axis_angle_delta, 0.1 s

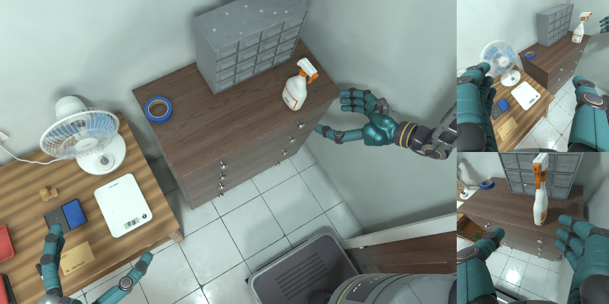R 692 -256 1022, 79 30 -54, 31 -95 -7, 135, tips 0 -88 232, 37 75 234, 0 75 234, -37 75 234. L 626 627 1185, 70 -58 -41, -67 -73 -12, 202, tips 0 120 232, 37 -117 234, 0 -117 234, -37 -117 234. Camera 434 400 2095, 28 -21 -94, -49 -87 4

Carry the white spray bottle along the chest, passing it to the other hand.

right position: 1.2 0.8 -4.4; rotation: -0.43 -0.12 -0.90 8.4; gripper: 12.2; thumb: 0.0 1.2 0.0; index: 0.0 -0.2 0.0; middle: 0.0 -0.2 0.0; ring: 0.0 -0.2 0.0
left position: 0.1 0.1 -0.1; rotation: -0.44 -0.55 -0.71 0.1
